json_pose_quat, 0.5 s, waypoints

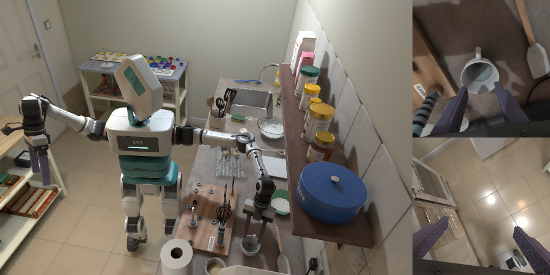R 487 -280 409, 35 0 -94, -66 -71 -25, 128. L 508 564 110, 27 -10 -96, 37 93 1, 52. Base. Camera 1213 342 1193, -79 0 -61, -3 100 4
{"right": {"position": [0.487, -0.280, 0.409], "rotation": [0.069, -0.909, 0.378, -0.161], "gripper": 0.128}, "left": {"position": [0.508, 0.564, 0.110], "rotation": [0.146, 0.187, 0.971, -0.023], "gripper": 0.052}, "base": [0.000, 0.000, 0.000]}

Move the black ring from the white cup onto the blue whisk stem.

{"left": {"position": [0.521, 0.562, 0.105], "rotation": [0.150, 0.160, 0.975, -0.025]}}
